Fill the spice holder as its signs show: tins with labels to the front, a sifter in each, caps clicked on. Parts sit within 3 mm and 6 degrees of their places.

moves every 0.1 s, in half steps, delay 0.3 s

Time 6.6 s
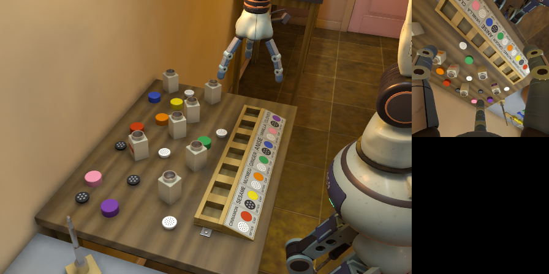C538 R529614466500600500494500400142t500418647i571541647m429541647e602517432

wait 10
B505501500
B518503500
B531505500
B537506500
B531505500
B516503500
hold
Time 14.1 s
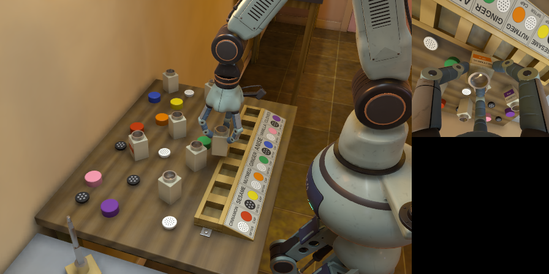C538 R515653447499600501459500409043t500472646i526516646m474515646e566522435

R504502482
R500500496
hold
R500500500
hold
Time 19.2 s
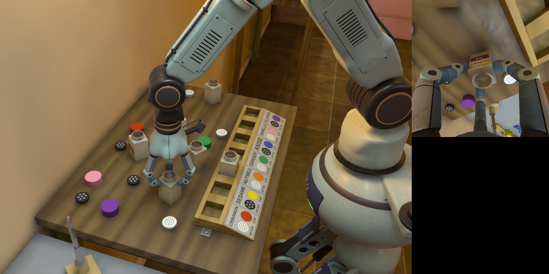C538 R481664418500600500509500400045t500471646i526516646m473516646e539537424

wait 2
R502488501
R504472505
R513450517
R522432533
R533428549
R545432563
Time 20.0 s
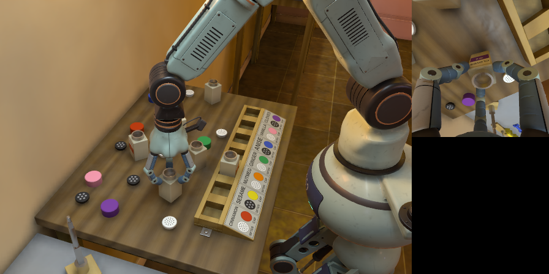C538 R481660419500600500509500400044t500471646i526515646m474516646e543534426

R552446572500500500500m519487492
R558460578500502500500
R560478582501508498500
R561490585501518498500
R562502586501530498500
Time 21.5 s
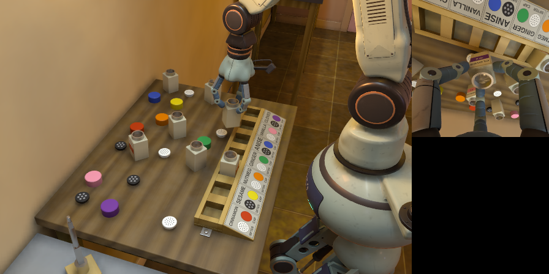C538 R526649480499600499440499420044t500471646i526515646m473515646e570522443

R549514573503538499500
R537510554501528498500
R522508533501518498500
R509504515
Ri481487491
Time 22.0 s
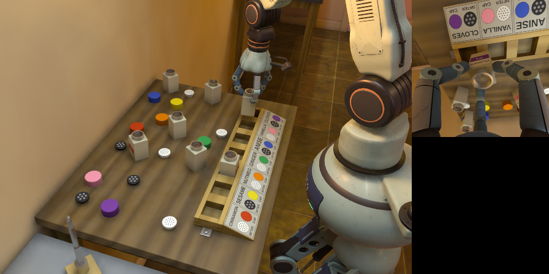C538 R540653500499600500414499449044t500471646i526515646m473515646e570524452

hold
R500500500
hold
R502506501
R501514503503500499500
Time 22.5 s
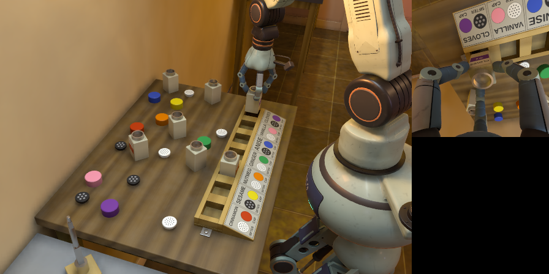C538 R543654504499600500410500456044t500471646i526515646m473515646e570524455

R499520502
R500522500
R500524500
R501524498
R500520500
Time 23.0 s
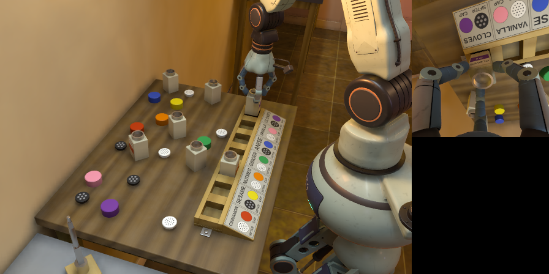C538 R543658504500600501410500456044t500471646i526515646m473515646e568526457

R500514500
R500508500
R500504500
hold
hold
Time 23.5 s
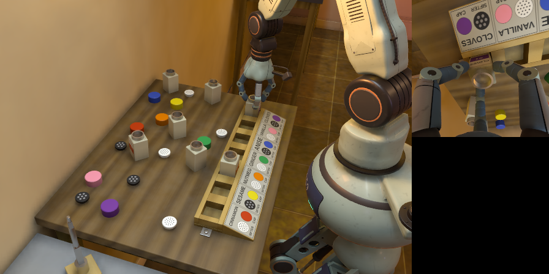C538 R543662504500600501410500456044t500471646i526515646m473515646e566528460

Rt500509497i490493496m510493496
R500500500t500499500i499500500m501500500
Rt500498500i502501500m498501500
R500500500t500496500i503502500m497502500
R500490500t500490500i509505500m491505500
R497476501t500489500i509505500m491505500
R491464506t500493500m494503500
R479460515
R455466531498498499500
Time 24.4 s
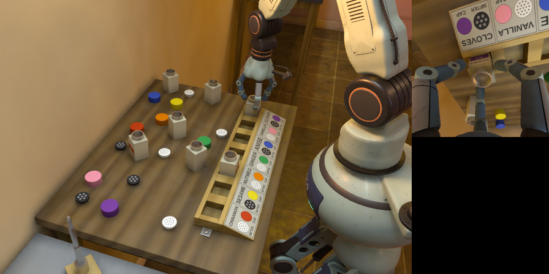C538 R543660505500600501410500456063t500460646i534520646m465520646e567527459

R433478543498492499500i500500501
R420488554500484500500m500501501
R415494558500476500500
R412498558500468500500
R410500557499462502500
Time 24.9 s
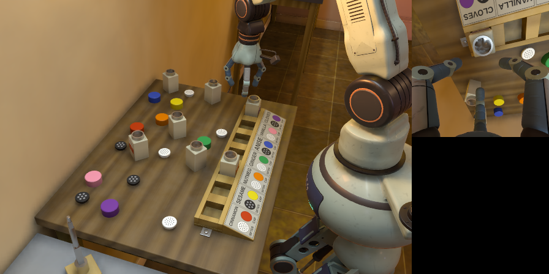C538 R529652513500600501413501450069t500458646i537522647m463521646e564529461

R412502558501458503500
R411502560501458503500
R412504558502458501500
R415506558502458501500
R412508558501458503500
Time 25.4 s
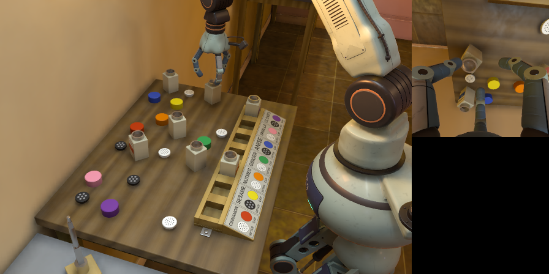C538 R505652529500600500436500423069t500458646i536521647m463522647e551542473

R412510558499460502500
R419514555500464500500
R427516549502468501500
R446512535502476504500
R467508522501486503500
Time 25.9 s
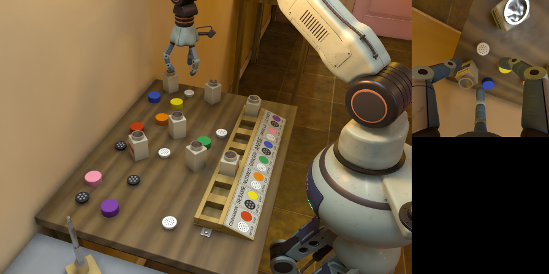C538 R483655545501600499469500405069t500458646i536521647m463522647e538564484

R485502512
R495502504
R500500500502500501500
hold
hold
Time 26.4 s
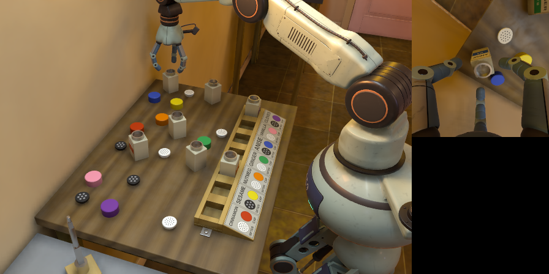C538 R474657550500600500481500402069t500458646i536521647m463522647e534578489

R500512500t500504501i495497500m504497500
R501526498499500502500
R499532497t500505500i495497500m505497500
R500528500t500506500i495497500m505497500
R500522500t500506500i495497500m505497500
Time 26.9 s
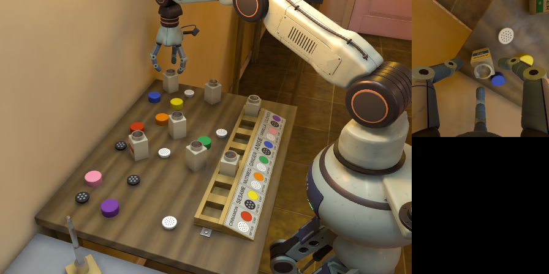C538 R475658550500600500481500402064t500460647i534520647m465520647e534577489

R500514500t500506500i495497500m505497500
Rt500506500i495497500m505497500
R500502500t500506500i498498500m505497500
R500502500t500504498i495497498m505497498
Rt500510496i486492494m514492494
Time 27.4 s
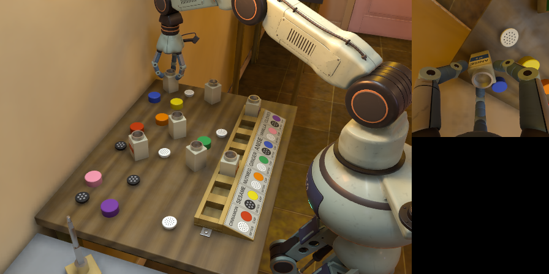C538 R475664550499600500481500402048t500468647i527516647m471516647e534580489

Rt500517493i478487490m521488490
Rt500518493i477487489m523487489
Rm522487490
hold
R500498500
R503488495500502500500i479487490
R510476487500506500500
R526466462500512500500
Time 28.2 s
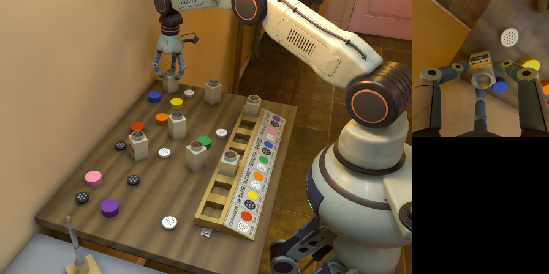C538 R475664550499600500481500402044t500470646i525515646m474515646e534580489

R543462437500518500500
R557466420500524500500
R564476412498528499500
R565484411499532497500
R566488409499534497500
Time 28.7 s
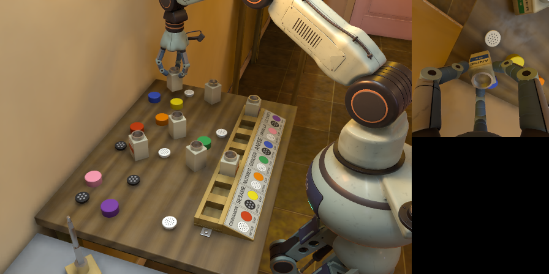C538 R481657540498600500470500405044t500470646i525515646m474515646e539558480

R565490406498532499500
R565492406498532499500
R567496407498534499500
R565498411497532498500
R566498409497532498500
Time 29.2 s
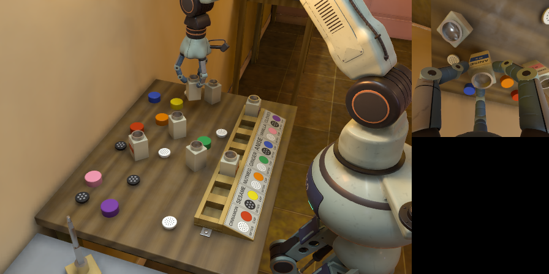C538 R497653518499600501446500416044t500470646i525515646m474515646e548541467

R564498408499532497500
R564498408499532497500
R565500411498530499500
R562504416498526499500
R555506423498520499500
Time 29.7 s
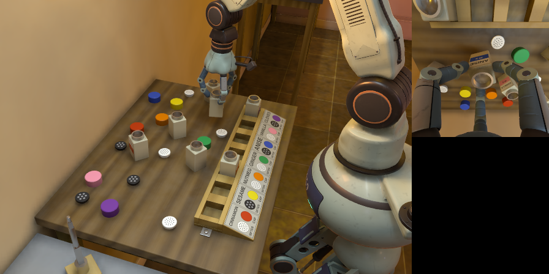C538 R515653493499600501423500436044t500470646i525515646m474515646e560527452

R540506443498514499500
R525504466498508499500
R511502486498504499500
R503502495
hold
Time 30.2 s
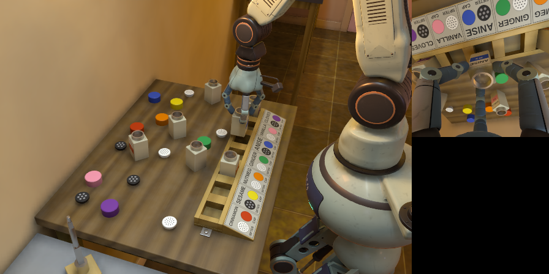C538 R531654471499600501410500456044t500470646i525515646m474515646e572520439

hold
R499506502
R499514502500498500500
R500518500
R500520500
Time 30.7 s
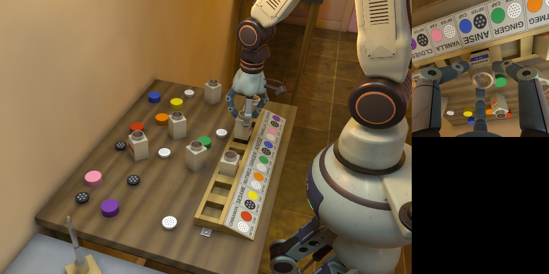C538 R531654470500600500410500457044t500470646i525515646m474515646e572521440

R500524500
R500524500i479486490m521487490
R498520499
R500514500
R500508500
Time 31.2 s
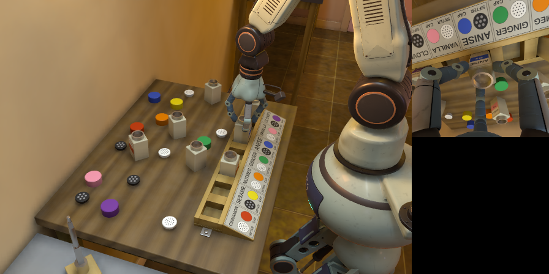C538 R531659470500600500410500456044t500470646i525515646m474515646e568522442

R500504500
hold
hold
R500500500t500509497i489493496m511493496
Rt500499500i499500500m501500500
Rt500498500i502501500m498501500
